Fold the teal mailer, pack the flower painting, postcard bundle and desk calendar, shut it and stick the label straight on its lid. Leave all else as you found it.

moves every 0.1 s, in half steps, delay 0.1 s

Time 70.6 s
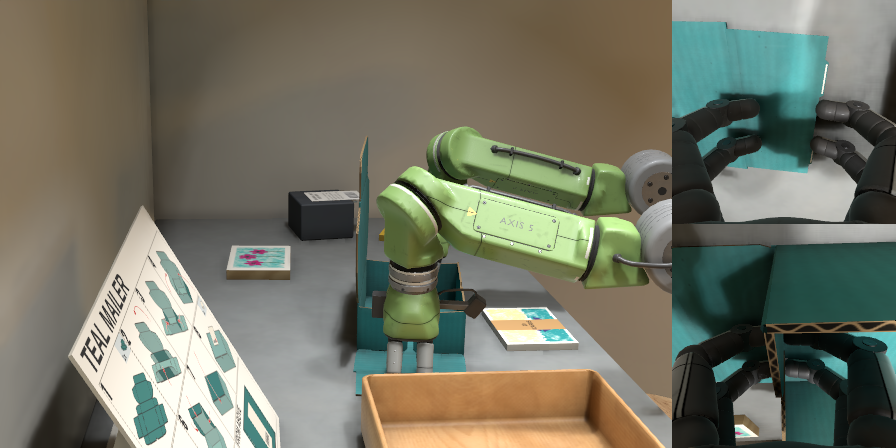C515 R528627614473596502493500400000t519491627i518506627m482506630r482492631e621575607 L522627530501599514492514401046t519534631i518472631m482472631r482534631e597573512

L503504518t500492498
L502498515
L502492515506500500500i500501500m500501500
L502486513508500500500
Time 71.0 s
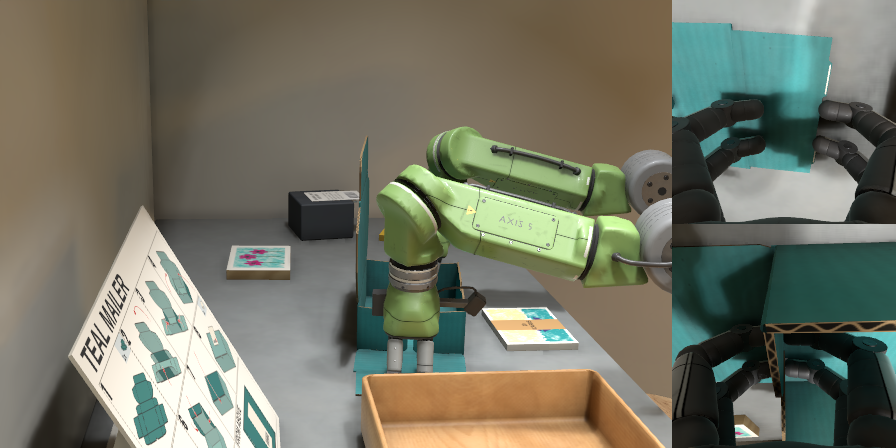C515 R528627615473596502493500400000t519491627i518506627m482506630r482492631e621576607 L522627531501599514492514401043t518536632i518476629m482476629r482535631e597573512

L500482513511500499500
L500478513515500498500r500491498
L500476513520500498500
L500476513523500499500
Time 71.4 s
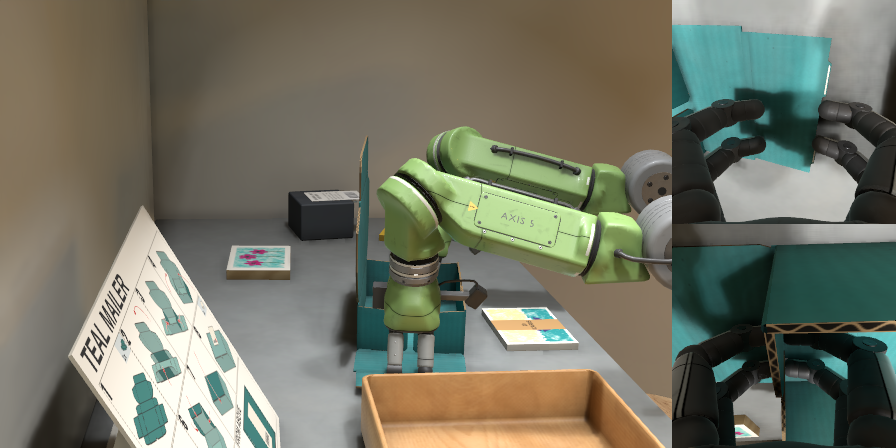C515 R528627615473596502493500400000t519491627i518506627m482506630r482492631e621576607 L523623531501598521493521402043t518536632i518476629m482476629r482535631e597571511

L501476517528500498500
L502476520528500496500
L502478521528500496500
L501484523526500498500r500494500
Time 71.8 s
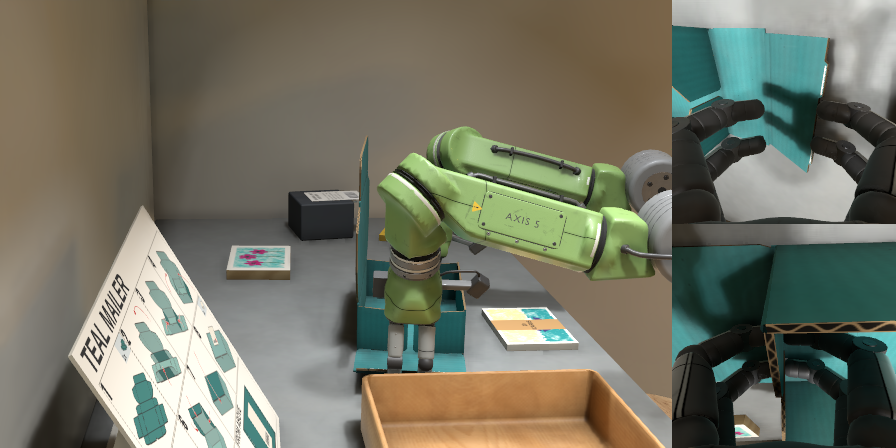C515 R528627615473596502493500400000t519491627i518506627m482506630r482492631e621576607 L523617532502593537493537407041t518533630i518476629m482476629r482532630e597569508

L501490523524500497500t500494500i500501500m500501500r500494500
L502494521520500498500t500494500i500503499m500503499r500494500
L501500517t500495501m500504499r500494500
Lt500496501i500503499r500495500
